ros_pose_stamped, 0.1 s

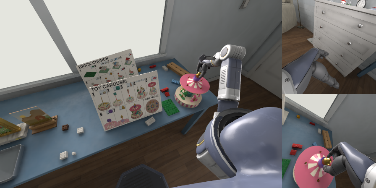R 476 -577 1007, 1 0 -100, 94 -35 1, 19, tips 15 21 124, 15 65 126, 7 45 70, -10 42 61, -22 41 55. L 45 438 629, 37 67 -64, 87 -49 0, 96, tips 15 12 123, 21 -106 124, 4 -106 125, -13 -107 122, -28 -104 102. Base. Head -22 50. Camera 103 -29 1464, 60 -24 -77, -37 -93 0
right_pose: {position: {x: 0.4765, y: -0.5765, z: 1.0068}, orientation: {x: 0.822, y: 0.569, z: 0.006, w: 0.001}}
right_gripper: {position: 0.0191}
right_thumb: {thumb_x: 0.0151, thumb_y: 0.0209, thumb_z: 0.1243}
right_index: {index_x: 0.0153, index_y: 0.0654, index_z: 0.1256}
right_middle: {middle_x: 0.0070, middle_y: 0.0446, middle_z: 0.0697}
right_ring: {ring_x: -0.0098, ring_y: 0.0422, ring_z: 0.0613}
right_little: {little_x: -0.0216, little_y: 0.0405, little_z: 0.0554}
left_pose: {position: {x: 0.0454, y: 0.4378, z: 0.6290}, orientation: {x: -0.782, y: -0.458, z: -0.364, w: 0.213}}
left_gripper: {position: 0.0960}
left_thumb: {thumb_x: 0.0150, thumb_y: 0.0120, thumb_z: 0.1231}
left_index: {index_x: 0.0211, index_y: -0.1057, index_z: 0.1242}
left_middle: {middle_x: 0.0040, middle_y: -0.1062, middle_z: 0.1253}
left_ring: {ring_x: -0.0126, ring_y: -0.1069, ring_z: 0.1215}
left_little: {little_x: -0.0282, little_y: -0.1044, little_z: 0.1022}
base: {forward: 0.0000, left: 0.0000, turn_left: 0.000}
head: {pan: -0.379, tilt: 0.875}

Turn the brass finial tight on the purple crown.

right_pose: {position: {x: 0.4765, y: -0.5768, z: 1.0069}, orientation: {x: 0.823, y: 0.569, z: 0.006, w: 0.002}}
right_gripper: {position: 0.0161}
right_thumb: {thumb_x: 0.0018, thumb_y: 0.0245, thumb_z: 0.1244}
right_index: {index_x: 0.0287, index_y: 0.0623, index_z: 0.1256}
right_middle: {middle_x: 0.0069, middle_y: 0.0446, middle_z: 0.0689}
right_ring: {ring_x: -0.0099, ring_y: 0.0421, ring_z: 0.0606}
right_little: {little_x: -0.0212, little_y: 0.0406, little_z: 0.0550}
left_pose: {position: {x: 0.0454, y: 0.4378, z: 0.6290}, orientation: {x: -0.782, y: -0.459, z: -0.364, w: 0.213}}
base: {forward: 0.0000, left: -0.0001, turn_left: 0.000}
